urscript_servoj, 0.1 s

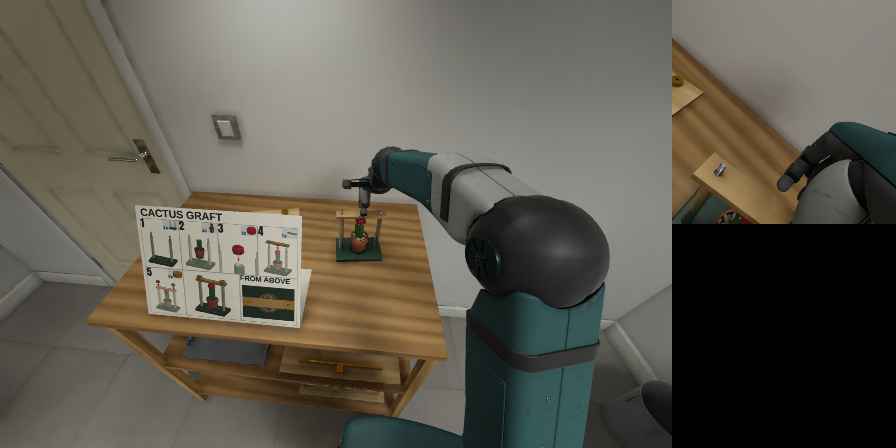R joints -24 22 92 31 12, 611 265 180, -8 10 -99, 97 25 -5, 23, tips 15 20 124, 15 74 126, 6 44 74. Torso joints 567. Base. Head 14 43. Camera 21 194 674, 71 18 -68, 25 -97 0
servoj([-0.4125, 0.3879, 1.6004, 0.5477, 0.2061])
rq_move(194)
set_thumb([0.015, 0.020, 0.124])
set_index([0.015, 0.074, 0.126])
set_middle([0.006, 0.044, 0.074])
set_torso([0.567])
set_base([0.000, 0.000, 0.0000])
set_head([0.2482, 0.7518])

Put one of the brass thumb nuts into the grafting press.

servoj([-0.4199, 0.3675, 1.5730, 0.5642, 0.2578])
set_index([0.015, 0.074, 0.125])
set_base([0.000, 0.000, 0.0004])
